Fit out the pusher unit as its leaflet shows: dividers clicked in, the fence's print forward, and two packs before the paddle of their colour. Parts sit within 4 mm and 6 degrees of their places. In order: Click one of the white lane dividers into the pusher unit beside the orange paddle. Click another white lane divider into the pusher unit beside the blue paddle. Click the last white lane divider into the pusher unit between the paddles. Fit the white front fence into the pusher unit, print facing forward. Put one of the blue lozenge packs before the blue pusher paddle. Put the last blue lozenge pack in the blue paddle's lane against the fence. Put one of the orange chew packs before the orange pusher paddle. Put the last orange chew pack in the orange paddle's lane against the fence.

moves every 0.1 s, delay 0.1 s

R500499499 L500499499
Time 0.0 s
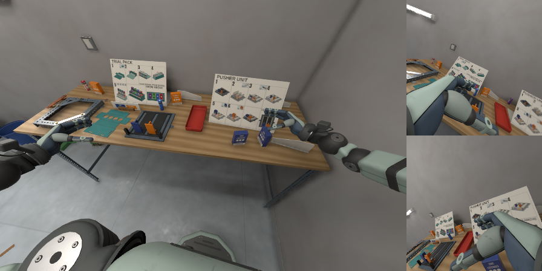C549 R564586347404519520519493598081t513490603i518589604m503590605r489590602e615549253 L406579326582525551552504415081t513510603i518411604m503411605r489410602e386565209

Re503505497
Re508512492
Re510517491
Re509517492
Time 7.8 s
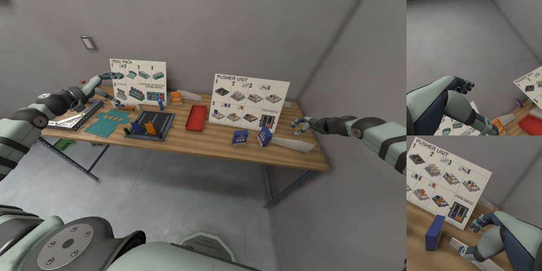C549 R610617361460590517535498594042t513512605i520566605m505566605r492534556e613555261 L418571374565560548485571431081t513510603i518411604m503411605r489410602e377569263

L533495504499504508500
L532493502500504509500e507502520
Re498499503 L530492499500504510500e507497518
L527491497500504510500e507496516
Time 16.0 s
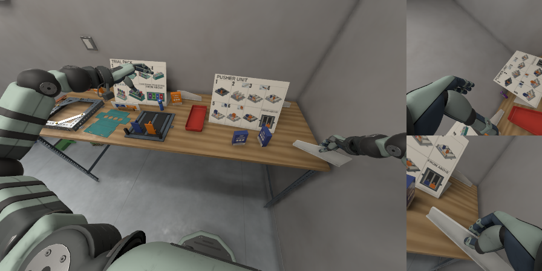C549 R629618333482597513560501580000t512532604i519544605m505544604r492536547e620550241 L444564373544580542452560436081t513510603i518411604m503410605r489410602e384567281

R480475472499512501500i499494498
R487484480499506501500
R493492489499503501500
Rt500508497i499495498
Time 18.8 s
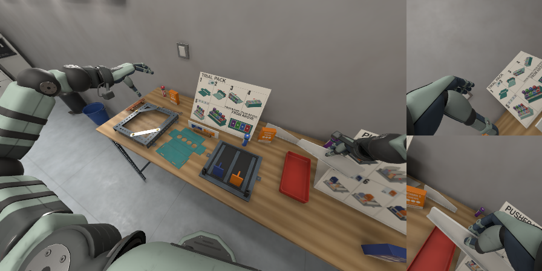C549 R620606320484598515574502567000t512531604i520544605m505544604r492536547e621545231 L444564373544580542452560436081t513510603i518411604m503411605r489410602e384567280

Rm500495497 B523529518
B518523514
B513517511
B509511507
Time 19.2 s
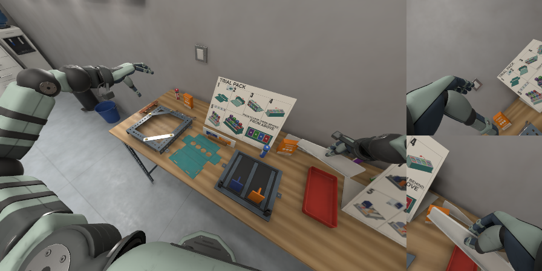C549 R620606320484598515575502567000t512531604i520544605m505544604r492536547e622545231 L444565373544580542452560436081t513510603i518411604m503411605r489410602e385567279

hold
hold
hold
hold
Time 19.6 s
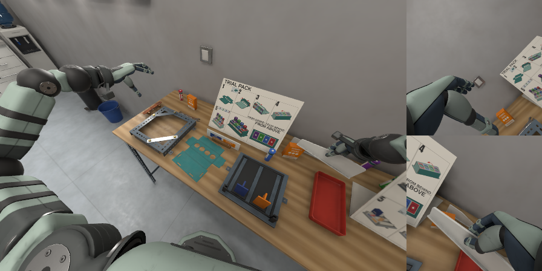C549 R620606320484597515575502567000t512531604i520544605m505544604r492536547e621545231 L444564373544580542452560436081t513510603i518411604m503410605r489410602e384567280

hold
hold
R486498494500507500500
R472497486499514501500
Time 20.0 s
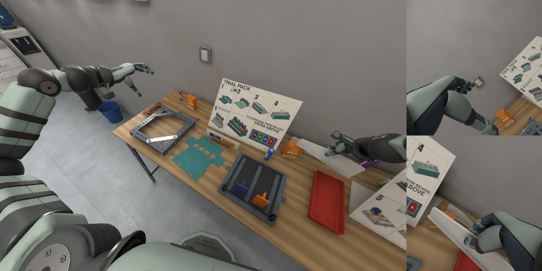C549 R620606321484597515574502567000t512531604i520544605m505544604r492536547e621545232 L444564374544580542452560436081t513510603i518411604m503411605r489410602e384567281

R462497481499522501500
R456498479499530502500e465458537
R457502481499534502500t500509497m499494497e448450544
R460507482499536501500t501511496i499496498e437454545
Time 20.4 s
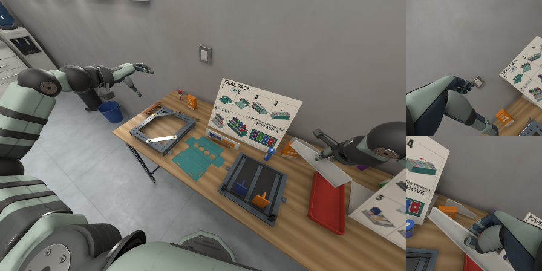C549 R602605313488597520594505535000t512531604i520544605m505544604r492536547e606528246 L444564374544580542452560436081t513510603i518411604m503411605r489410602e384567281

R463513481499536502500e434467544
R466520483499536502500e438481541
R472531485499536502500e445498542
R478539488500534502500e462516542
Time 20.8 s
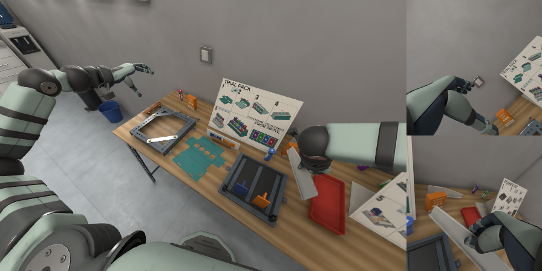C549 R589611307497597523599506488000t512532604i519545605m505544604r492536547e586519260 L444564374544580542452560436081t513510603i518411604m503410605r489410602e385567280

R485545492501527502500
R492546495501519502500t500509497i500496499
R497535496500510501500t500507498m500496498
R499521498
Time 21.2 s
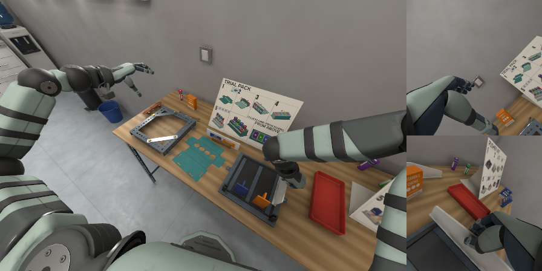C549 R582632303504597523585509448000t512532604i520545605m505544604r492536547e575531278 L444564373544580542452560436081t513510603i518411604m503411605r489410602e384567280

R500510498
Ri499497499
R501500499
hold
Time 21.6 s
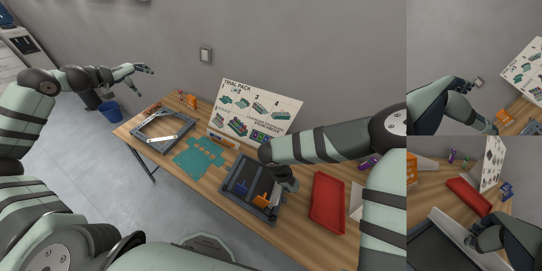C549 R581636303504597523585509447000t512531604i520544605m505544604r492536547e575533280 L444564373544580542452560436081t513510603i518411604m503411605r489410602e384567280

R501500499
hold
hold
hold
hold
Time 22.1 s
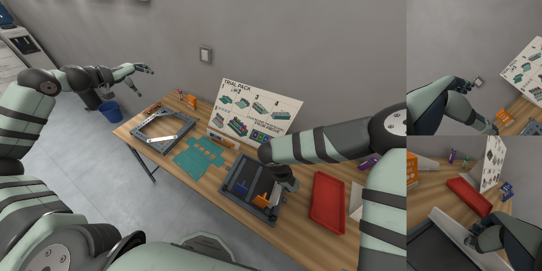C549 R581636303504597523585509448000t512531604i520544605m505544604r492536547e575533280 L444564373544580542452560436081t513510603i518411604m503411605r489410602e384567280

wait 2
R501503496501500503500
R500506493502500505500
R500507492502500505500
R500507493502500504500
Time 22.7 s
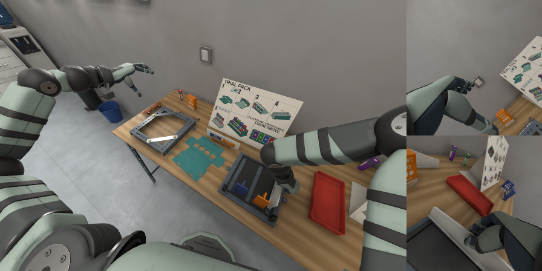C549 R581638302500597524584513448000t512531604i520544605m505544604r492536547e578533278 L444564373544580542452560436081t513510603i518411604m503411605r489410602e384567280

R500507495
R501507497
R502505496
R502502494
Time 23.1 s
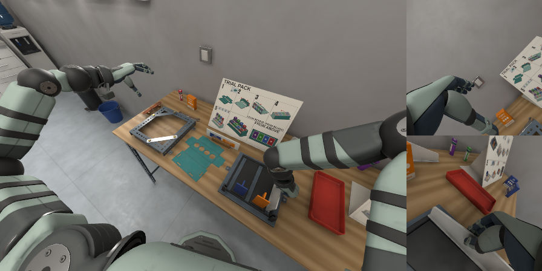C549 R581641300497597526584516448000t512531604i520544605m505544604r492536547e580535279 L444564374544580542452560436081t513510603i518411604m503410605r489410602e384567280

R498501495497500496500
R494501498494500492500
R493502501493500493500
R496503503492500495500
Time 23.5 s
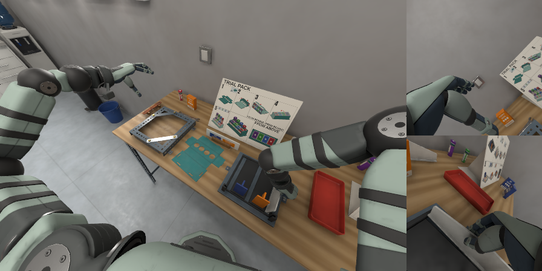C549 R580641299503598521585509447000t512531604i520544605m505544604r492536547e574537282 L444564374544580542452560436081t513510603i518411604m503410605r489410602e384567281

R499502502
hold
hold
R501501499500500500500t500510497m500494497
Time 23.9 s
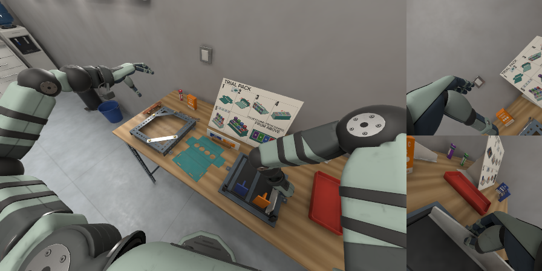C549 R579642300508599514585501447000t512531604i520544605m505544604r492536547e570539285 L444564373544580542452560436081t513510603i518411604m503411605r489410602e385567280

Rt500508497m500495497
hold
Rt500512496i499495498m499494496
R501502499t501518493i498492497m499491495
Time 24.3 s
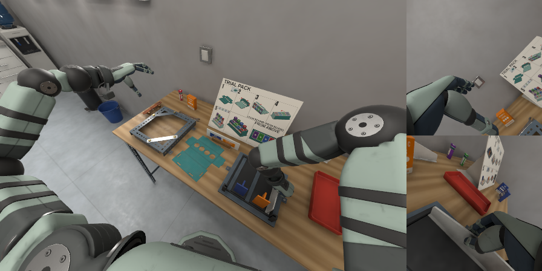C549 R579642300508599514585501447000t512531604i520544605m505543604r492536547e570539285 L444564374544580542452560436081t513510603i518411604m503411605r489410602e385567280

R501504498t501519492
R501506499t502519492i498492497m499490495
R501507499
R501508499
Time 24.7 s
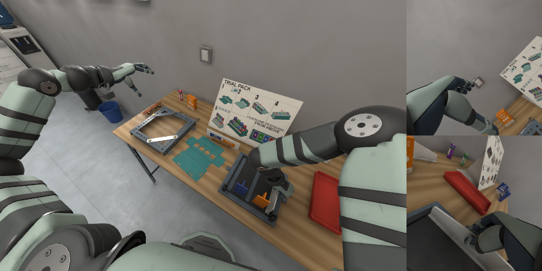C549 R580643300508599514585501447000t512532604i520544605m505543603r492536547e570540285 L444564374544580542452560436081t513510603i518411604m503411605r489410602e385567281

R501510499
R501511499
R502500500500500500500t502520491i497491495m499494497
R501500500
